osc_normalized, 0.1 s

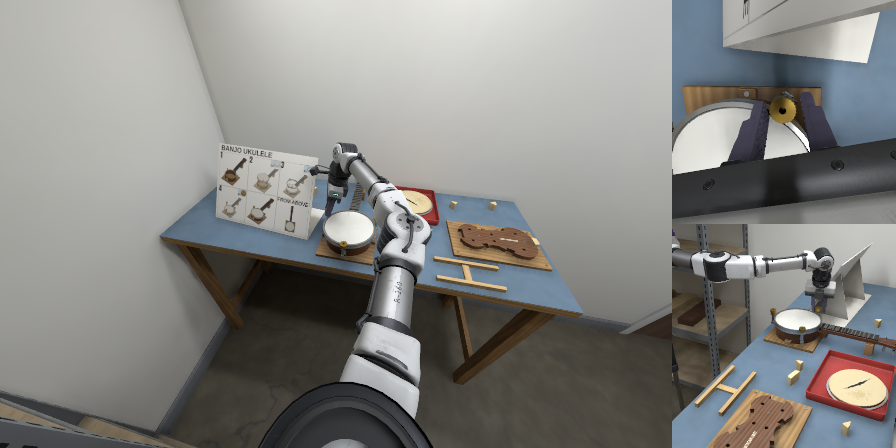R 914 98 93, -4 25 -97, 100 9 -1, 33. Base. Camera 254 8 606, 75 7 -66, 9 -100 0

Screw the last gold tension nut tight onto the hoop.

[-0.002, -0.002, -0.002, 0.003, -0.004, 0.091, 1.00, 0.000, 0.000, 0.000]
